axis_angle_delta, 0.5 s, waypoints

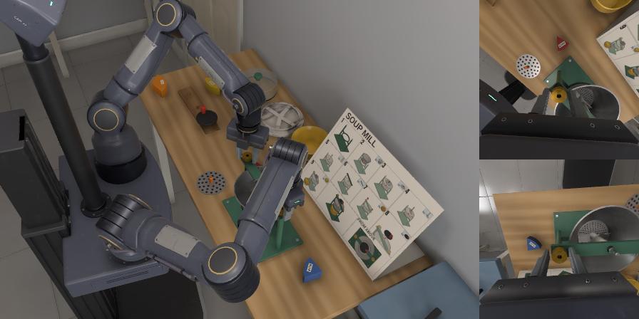R 460 -220 207, 0 0 -100, -19 98 0, 38. L 426 -13 208, 0 0 -100, 78 -63 0, 38. Base. Camera 152 -863 1225, 19 63 -76, 96 -28 0

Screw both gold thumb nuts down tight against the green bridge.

right position: -0.1 0.0 -0.1; rotation: 0.55 0.21 0.81 0.1; gripper: 0.0
left position: -0.1 0.1 0.0; rotation: 0.03 0.14 -0.99 0.1; gripper: 0.0
base: 0.0 0.0 0.0
